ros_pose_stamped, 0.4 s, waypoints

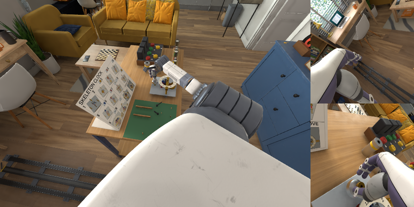R 531 -584 104, 0 0 -100, 88 -47 0, 27, tips 16 23 125, 24 65 125, 6 65 125, -10 40 66, -21 39 60. L 539 152 493, 0 0 -100, -100 0 0, 96, tips 15 12 123, 21 -106 124, 4 -106 125, -13 -107 122, -28 -104 102. Base. Head -52 55. Camera 94 -56 738, 36 -45 -82, -78 -62 0
right_pose: {position: {x: 0.5314, y: -0.5843, z: 0.1038}, orientation: {x: -0.857, y: -0.515, z: 0.000, w: 0.000}}
right_gripper: {position: 0.0273}
right_thumb: {thumb_x: 0.0159, thumb_y: 0.0228, thumb_z: 0.1253}
right_index: {index_x: 0.0239, index_y: 0.0650, index_z: 0.1251}
right_middle: {middle_x: 0.0062, middle_y: 0.0651, middle_z: 0.1253}
right_ring: {ring_x: -0.0096, ring_y: 0.0404, ring_z: 0.0663}
right_little: {little_x: -0.0214, little_y: 0.0391, little_z: 0.0599}
left_pose: {position: {x: 0.5387, y: 0.1516, z: 0.4928}, orientation: {x: 0.707, y: -0.707, z: 0.000, w: 0.000}}
left_gripper: {position: 0.0960}
left_thumb: {thumb_x: 0.0151, thumb_y: 0.0120, thumb_z: 0.1231}
left_index: {index_x: 0.0211, index_y: -0.1056, index_z: 0.1242}
left_middle: {middle_x: 0.0040, middle_y: -0.1062, middle_z: 0.1253}
left_ring: {ring_x: -0.0125, ring_y: -0.1069, ring_z: 0.1215}
left_little: {little_x: -0.0281, little_y: -0.1044, little_z: 0.1022}
base: {forward: 0.0000, left: 0.0000, turn_left: 0.000}
head: {pan: -0.901, tilt: 0.959}

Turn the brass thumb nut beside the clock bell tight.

right_pose: {position: {x: 0.5496, y: -0.5995, z: 0.1031}, orientation: {x: -0.858, y: -0.514, z: 0.000, w: 0.000}}
right_gripper: {position: 0.0198}
right_thumb: {thumb_x: 0.0168, thumb_y: 0.0310, thumb_z: 0.1242}
right_index: {index_x: 0.0239, index_y: 0.0650, index_z: 0.1250}
right_middle: {middle_x: 0.0062, middle_y: 0.0652, middle_z: 0.1253}
right_ring: {ring_x: -0.0095, ring_y: 0.0402, ring_z: 0.0656}
right_little: {little_x: -0.0212, little_y: 0.0391, little_z: 0.0600}
left_pose: {position: {x: 0.5393, y: 0.1507, z: 0.4929}, orientation: {x: 0.707, y: -0.707, z: 0.000, w: 0.000}}
